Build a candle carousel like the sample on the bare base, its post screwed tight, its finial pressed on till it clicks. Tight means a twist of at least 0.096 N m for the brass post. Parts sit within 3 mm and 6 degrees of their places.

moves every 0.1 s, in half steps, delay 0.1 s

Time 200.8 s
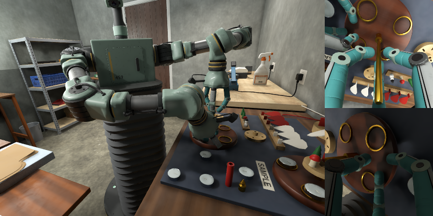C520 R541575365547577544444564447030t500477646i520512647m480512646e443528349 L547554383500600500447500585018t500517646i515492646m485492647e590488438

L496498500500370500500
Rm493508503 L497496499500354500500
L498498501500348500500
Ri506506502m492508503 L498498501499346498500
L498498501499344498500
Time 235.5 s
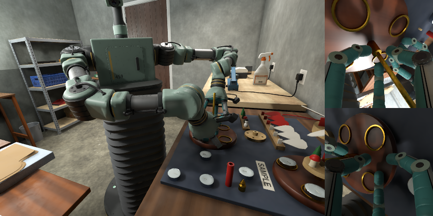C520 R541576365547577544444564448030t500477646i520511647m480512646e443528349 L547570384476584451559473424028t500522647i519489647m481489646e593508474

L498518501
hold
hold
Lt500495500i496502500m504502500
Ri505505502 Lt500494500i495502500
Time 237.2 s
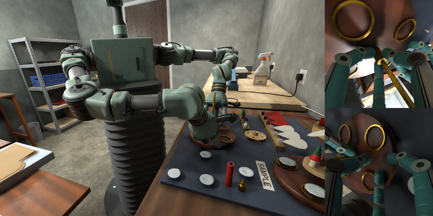C520 R541575365547577544444564448030t500477646i520511647m481512647e443528349 L547574384473584454554473420014t500514646i512492646m486492646e593509473

Ri504505502m492509503 L501496497498542501500t500477486i473518478m529516478
L501496497498542501500t500476486i472519477m531516477
L499494498498544501500m531516476
L499494498498544501500i474520478m532516476e503500470
L499494498498544501500
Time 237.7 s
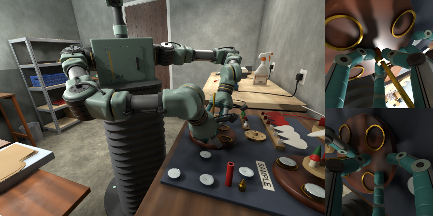C520 R541575365547577544444564448030t500477646i520511647m480512647e443528349 L547574384460584463529473408014t500513646i510490646m484493647e593509471

L499494498498544501500
L499494498498542501500i475522477m533515475
L497494499498536501500
L497494499498528501500
L496494500498518501500
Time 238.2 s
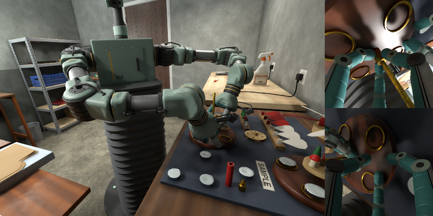C520 R541575365547577544444564448030t500477646i520512647m479511647e443528349 L548574384451584476501473404014t500513645i510490646m484493647e594510464

hold
Lt499478487i475523478m534514475
hold
Rm494510502
Ri504505501 Lt499478487i476524477m534514474
Lt500489494i486512490m519508489
Rm495509503 Lt500499500i499500500m501500500
Rm496509503 Lt500502500i501499500m499499500
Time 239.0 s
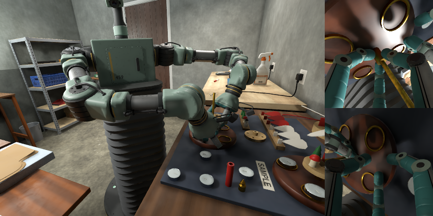C520 R541575365547577544444564448031t500477646i520512646m479512646e443528349 L548574384450584480493473404014t500513645i510490646m484493647e594510462

Ri504504502 Lt500503500i503499500m498499500
Ri504504502 Lt500504499i503499499m497499499
Rm496509503 Lt500505500i505499499m496498499
Rm496509503 Lt500505501i506500500m498498500
hold
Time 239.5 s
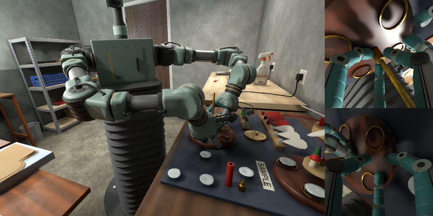C520 R541575365547577544444564448031t500477646i521512646m479512647e443528349 L547574384449584480493472404023t500518645i514488646m481491647e594510463

Rm497509503 L504492503i503501501
Ri503504502 L509478505t500501500i503501501
R498500501 L529466506503500496500m501500500
R498488501 L556462506505498493500i501500500
R487470500 L589472496515494477500
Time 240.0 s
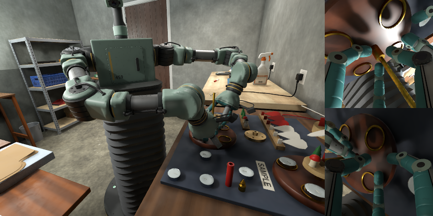C520 R541575365547577544444564448031t500477646i521512647m479512647e443528349 L549571384449584480493473404028t500522646i519489647m480489647e594509464

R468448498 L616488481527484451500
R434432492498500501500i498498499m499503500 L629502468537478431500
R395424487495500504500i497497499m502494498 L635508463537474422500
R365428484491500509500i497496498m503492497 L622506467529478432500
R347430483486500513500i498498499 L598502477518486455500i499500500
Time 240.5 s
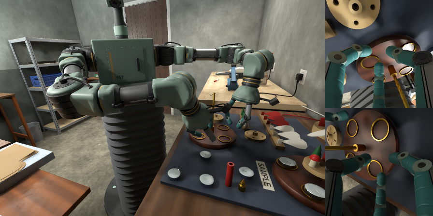C520 R533566364546578543443563447036t500477646i522514648m477518649e434523343 L573570381480598493497492400028t500522646i520489646m481489647e594506455

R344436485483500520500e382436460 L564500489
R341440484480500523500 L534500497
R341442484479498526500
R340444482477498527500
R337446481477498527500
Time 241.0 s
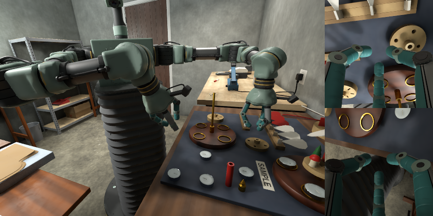C520 R501554360536587533436549440031t500477646i520512647m480512646e410509335 L587571378499600500503500400028t500522646i519489646m481489647e593504448

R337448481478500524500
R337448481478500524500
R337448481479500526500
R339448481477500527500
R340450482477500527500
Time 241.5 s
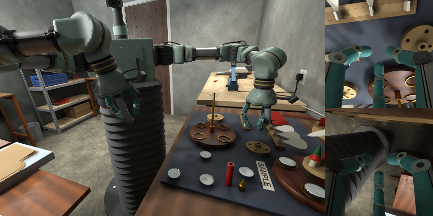C520 R467543355521596518430527434031t500477646i520512647m480512646e386492336 L587571378499600500503500400028t500522646i519489646m481489647e593504448

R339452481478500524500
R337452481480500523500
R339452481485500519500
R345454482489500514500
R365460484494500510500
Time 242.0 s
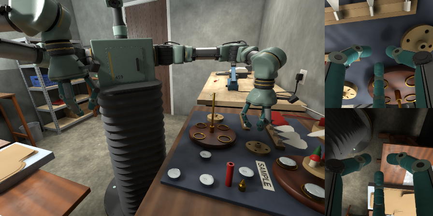C520 R434534351505600503427506432031t500477646i520512647m480512646e361480346 L587571378499600500503500400028t500522646i519489646m481489647e593504448

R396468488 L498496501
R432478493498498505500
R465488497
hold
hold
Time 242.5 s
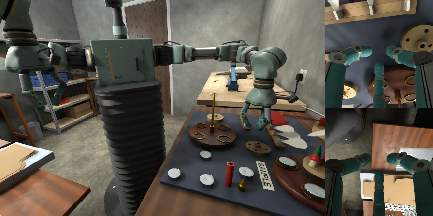C520 R414528348500600500427500431031t500477646i520512647m480512646e344478357 L587571378500600500503500400028t500522646i519489646m481489647e593504448

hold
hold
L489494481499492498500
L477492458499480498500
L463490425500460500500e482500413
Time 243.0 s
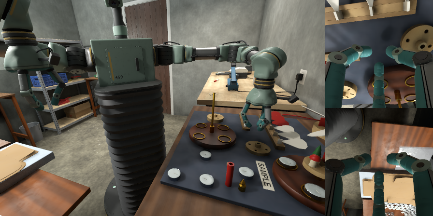C520 R414528348500600500427500431031t500477646i520512647m480512646e344478357 L587571377500600500504500400028t500522646i519489646m481489647e593504447

L453490405500444500500e474502397
L456496410500446500500e472502402
L464502431499462498500e475506421
L479504461500480500500e483510451
Le490508476
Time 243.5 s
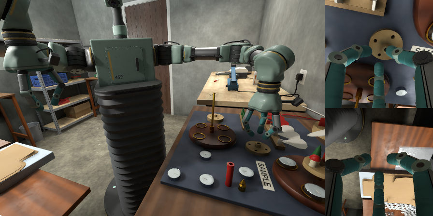C520 R413528348500600500427500431031t500477646i520512647m480512646e344478357 L579570360500600500534500406028t500522646i519489646m481489647e589505430

hold
R499496503
hold
hold
hold
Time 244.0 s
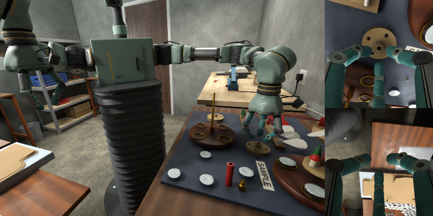C520 R413528348500600500427500431031t500477646i520512647m480512646e344478357 L578571358500600500537500407028t500522646i519489646m481489647e588506428

hold
L501498502
hold
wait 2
L500514500
L500528500499500498500
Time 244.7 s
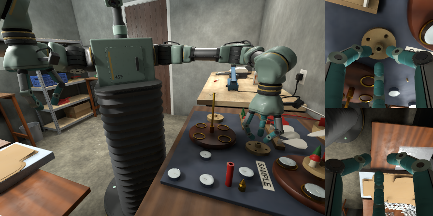C520 R413528348500600500427500431031t500477646i520512647m480512646e344478357 L578571358500600500537500407028t500522646i519489646m481489647e588506428

L500540500
L499538503
L499526503
hold
hold
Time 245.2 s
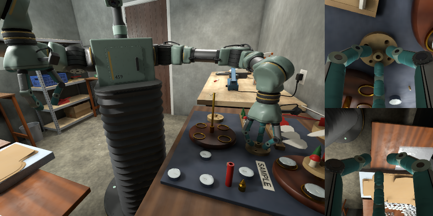C520 R413528348500600500427500431031t500477646i520512647m480512646e344478357 L579578358500600500537500407028t500522646i519489646m481489647e588509428

Lt500496500i497502500m505502499
Li496502500
Lt500496500i496503500m505503500
Lt500496500i496503500m504502500
Lt500496500i496503500m504502500
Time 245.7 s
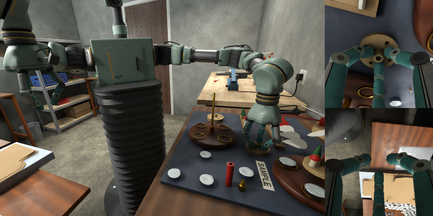C520 R413528348500600500427500431031t500477646i520512647m480512646e344478357 L579578358500600500537500407020t500518646i516491647m485491646e588509428

Lt500496500i496502500m504503500
Lt500495500i499500500m501500500
Lt500498499i496502498m504502498
Lt500495497i491505495m508505495
Lm509506495
Lt500495497
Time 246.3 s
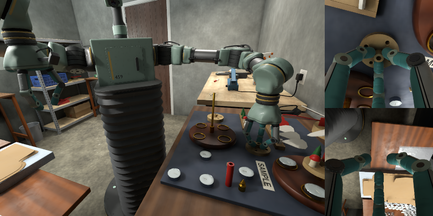C520 R413528348500600500427500431031t500477646i520512647m480512646e344478357 L579578358500600500537500407014t500515647i513493647m487492647e588509428

L498496501t500494497m508504496
hold
hold
L497480504
L493460508
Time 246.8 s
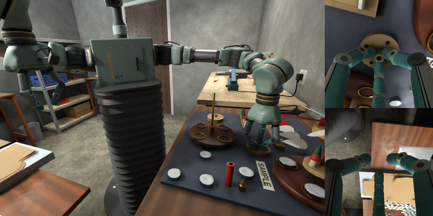C520 R413528348500600500427500431031t500477646i520512647m480512646e344478357 L578578358500600500537500407013t500515646i513493646m488493646e587509428

L482426518
L469398528
L456374537500496500500
L450360542500492500500
L443356548501478502500
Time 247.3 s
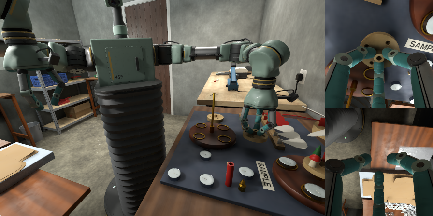C520 R413528348500600500427500431031t500477646i520512647m480512646e344478357 L575564361501600499537499407013t500515646i513493646m488493646e589502431

L440358551501466502500
L432364556501456502500
L425372561503452501500
L414398566503456501500
L409428569503462501500
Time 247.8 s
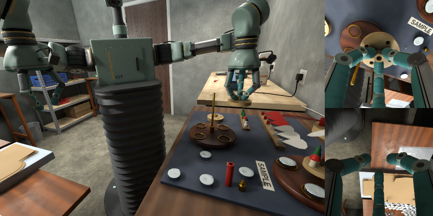C520 R413528348500600500427500431031t500477646i520512647m480512646e344478357 L562535372500600499558499418013t500515646i513493646m488493646e590490435

L418466560500474500500
L437494544
L464506527501494502500
L484506512
hold
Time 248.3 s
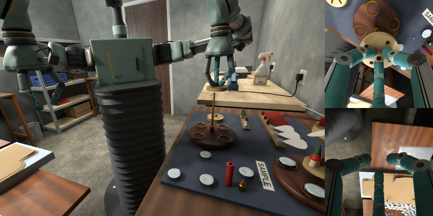C520 R413528348500600500427500431031t500477646i520512647m480512646e344478357 L547528383501600500571499430013t500515646i513493646m488493646e589487435

hold
hold
L498506505
L497516508502500499500
L497520508
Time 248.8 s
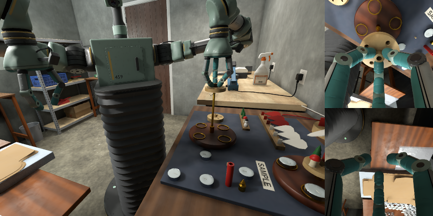C520 R413528348500600500427500431031t500477646i520512647m480512646e344478357 L546529383500600500572500430013t500515646i513493646m488493646e590488435

L498520505
L499518503
L499516503
L499510503
hold
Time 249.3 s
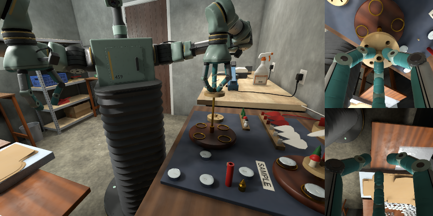C520 R413528348500600500427500431031t500477646i520512647m480512646e344478357 L546533384500600501572501430013t500515646i513493646m488493646e590490436

hold
hold
L498522501t500495498i493505496m507505496
L498548501t500496498i494504497m506504497
L499574503i495504497m505504497
L499580503m505503497
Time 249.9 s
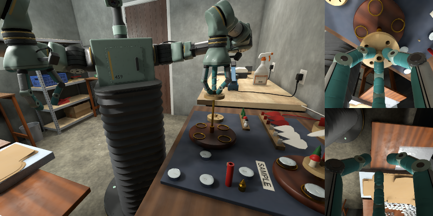C520 R413528348500600500427500431031t500477646i520512647m480512646e344478357 L546537384500600501572500430013t500515646i513493646m488493646e590492436

L501574502505500506500i495503498
L502562499514500515500t500496499m505503498
L505552497523500524500i496503498
L505548497531500532500m504503498
L506546495533500535500t500497498
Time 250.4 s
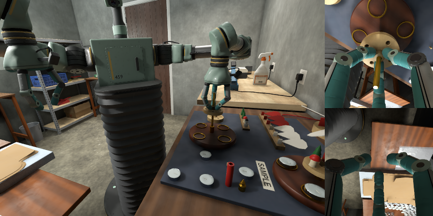C520 R413528348500600500427500431031t500477646i520512647m480512646e344478357 L546551384494600508571510431013t500515646i513493647m487493647e591501436

L505548496535500536500i495503497m505504497
L505548497532500533500
L504548498527500527500t500499500
L503546501518500518500
L499542503
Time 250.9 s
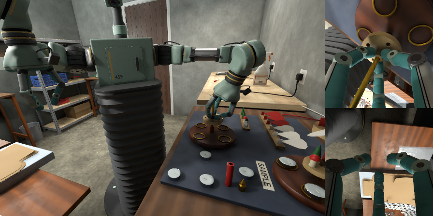C520 R413528348500600500427500431031t500477646i520512647m480512646e344478357 L547561383471591530565541436013t500512644i514494646m486491647e589507431

L497528504t500501501i494501497
L497514504501500502500
hold
Lt500502502i494500498m507505496
hold
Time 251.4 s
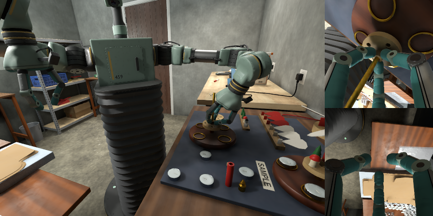C520 R413528348500600500427500431031t500477646i520512647m480512646e344478357 L547566383467588533563547438013t500512644i513493646m485491647e589510430

hold
L497500504t500501501i497500499m504502498
L499498503t500501500i500501500m500501500
L499496503t500502500i501500500m499500500
L502492499t500504500i502499500m498499500
L509486491t500505500i503498499m497498499
L521480483t500501500i500500499m500500499
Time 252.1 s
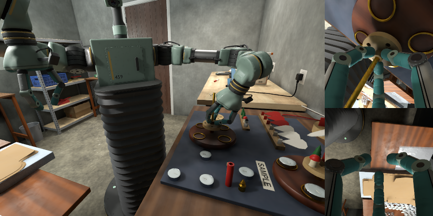C520 R413528348500600500427500431031t500477646i520512647m480512646e344478357 L547566383467588533563547438017t500514644i515492647m483490648e588510430

L545474483499502498500t500502501i502498500m498499500
L567470492496504497500t500503502i502498501
L593476526490512494500t500505502m499500500
L609486563483522493500
L615498593477532489500t500503501i501499500
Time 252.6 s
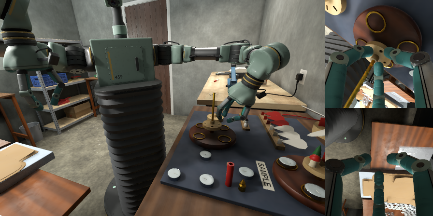C520 R413528348500600500427500431031t500477646i520512647m480512646e344478357 L560561382470590532562544435024t500519646i517490647m482489647e589505431

L613504609473536486500
L609508614473540482500
L605512615475540481500
L600514609480536483500
L592518602487528486500
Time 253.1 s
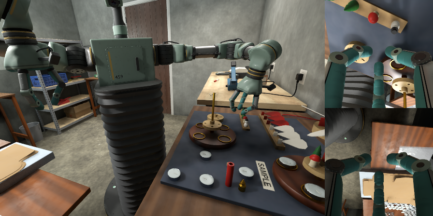C520 R413528348500600500427500431031t500477646i520512647m480512646e344478357 L584563403486597520545524414026t500521647i518490647m482489647e594501459

L573518580491518491500
L550518558495510494500
L527512533
L511504514499502498500
hold
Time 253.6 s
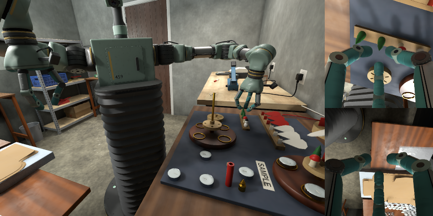C520 R414528348500600500427500431031t500477646i520512647m480512646e344478357 L597567417494599516537517409026t500521647i518490647m482489647e593502477

hold
hold
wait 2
L498512501
L497526499
L497538499
